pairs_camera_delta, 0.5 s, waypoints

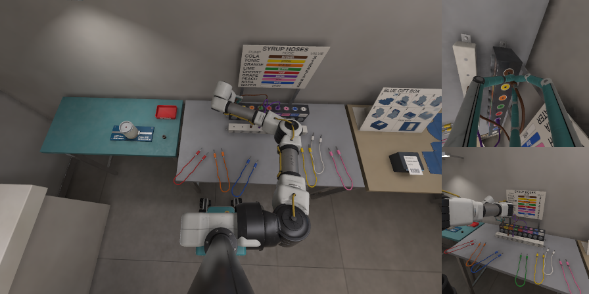R 80 -280 1182, 25 -2 97, 29 -95 -9, 7, tips 0 -6 198, 0 2 198, -19 10 199. Base. Head 0 68. Camera 1144, 0 -37 -93

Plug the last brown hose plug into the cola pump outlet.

position x=+0 y=+4 z=+9 rotation rx=-0.1 ry=+0.1 rz=+0.0 grip=+3 thumb thumb_x=+0 thumb_y=+16 thumb_z=-6 index index_x=-19 index_y=-13 index_z=-10 middle middle_x=+22 middle_y=-13 middle_z=-8 | base forward=+0 left=+0 turn_left=+0.0
